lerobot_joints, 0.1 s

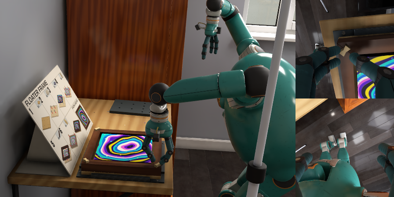R joints 147 83 -69 129 -41 101 5, 281 -177 283, 0 0 -100, -17 -99 0, 113, tips 0 -65 145, 12 64 147, -12 65 146. L joints 86 133 -78 118 -68 72 12, 299 522 76, -3 -2 -100, 99 15 -3, 14, tips 0 16 146, 12 -15 147, -12 -15 147. Torso joints 400. Base. Camera -13 1618 736, 29 -89 -36, -94 -33 5
{"right_j1.pos": 146.6, "right_j2.pos": 83.1, "right_j3.pos": -69.1, "right_j4.pos": 129.1, "right_j5.pos": -41.5, "right_j6.pos": 101.3, "right_j7.pos": 5.2, "right_grip.pos": 89, "right_thumb_x.pos": 0.0, "right_thumb_y.pos": -65.1, "right_thumb_z.pos": 145.3, "right_index_x.pos": 11.5, "right_index_y.pos": 64.4, "right_index_z.pos": 146.8, "right_middle_x.pos": -11.5, "right_middle_y.pos": 64.9, "right_middle_z.pos": 146.3, "left_j1.pos": 85.8, "left_j2.pos": 133.1, "left_j3.pos": -77.9, "left_j4.pos": 117.8, "left_j5.pos": -67.6, "left_j6.pos": 72.5, "left_j7.pos": 12.5, "left_grip.pos": 11, "left_thumb_x.pos": 0.0, "left_thumb_y.pos": 16.4, "left_thumb_z.pos": 145.8, "left_index_x.pos": 11.5, "left_index_y.pos": -15.2, "left_index_z.pos": 146.8, "left_middle_x.pos": -11.5, "left_middle_y.pos": -14.6, "left_middle_z.pos": 146.5, "t1.pos": 399.8, "forward.pos": 0.0, "left.pos": 0.0, "turn_left.pos": 0.0}

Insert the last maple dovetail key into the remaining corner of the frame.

{"right_j1.pos": 146.6, "right_j2.pos": 83.1, "right_j3.pos": -69.1, "right_j4.pos": 129.1, "right_j5.pos": -41.4, "right_j6.pos": 101.3, "right_j7.pos": 5.2, "right_grip.pos": 89, "right_thumb_x.pos": 0.0, "right_thumb_y.pos": -65.3, "right_thumb_z.pos": 145.3, "right_index_x.pos": 11.5, "right_index_y.pos": 63.9, "right_index_z.pos": 146.5, "right_middle_x.pos": -11.5, "right_middle_y.pos": 64.9, "right_middle_z.pos": 146.2, "left_j1.pos": 86.0, "left_j2.pos": 133.4, "left_j3.pos": -76.5, "left_j4.pos": 118.0, "left_j5.pos": -67.0, "left_j6.pos": 73.8, "left_j7.pos": 12.9, "left_grip.pos": 11, "left_thumb_x.pos": 0.0, "left_thumb_y.pos": 16.0, "left_thumb_z.pos": 145.8, "left_index_x.pos": 11.5, "left_index_y.pos": -15.0, "left_index_z.pos": 146.8, "left_middle_x.pos": -11.5, "left_middle_y.pos": -14.9, "left_middle_z.pos": 146.7, "t1.pos": 399.8, "forward.pos": 0.0, "left.pos": 0.0, "turn_left.pos": 0.0}
